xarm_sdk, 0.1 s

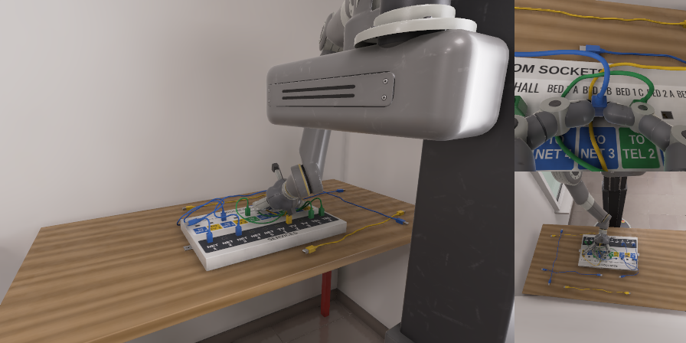R 566 -121 58, 83 -14 -54, -12 -99 8, 8, tips 0 -18 158, 30 121 161, 0 13 160, -30 126 155. Base. Camera -217 405 404, 83 -50 -23, -52 -85 -1
arm.set_servo_cartesian([566.4, -121.2, 58.1, 171.9, -56.7, -0.2])
arm.set_gripper_position(42)
arm.move_thumb(0.0, -17.6, 158.0)
arm.move_index(30.3, 120.6, 160.5)
arm.move_middle(0.0, 13.2, 160.1)
arm.move_ring(-30.3, 126.4, 155.4)
base.move(0.0, 0.0, 0.0)

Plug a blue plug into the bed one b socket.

arm.set_servo_cartesian([565.8, -120.9, 56.6, 172.0, -57.5, -0.3])
arm.set_gripper_position(85)
arm.move_thumb(0.0, -24.1, 158.0)
arm.move_index(30.3, 125.6, 156.6)
arm.move_middle(0.0, 22.2, 160.1)
arm.move_ring(-30.3, 124.4, 157.4)
base.move(0.1, 0.0, 0.0)
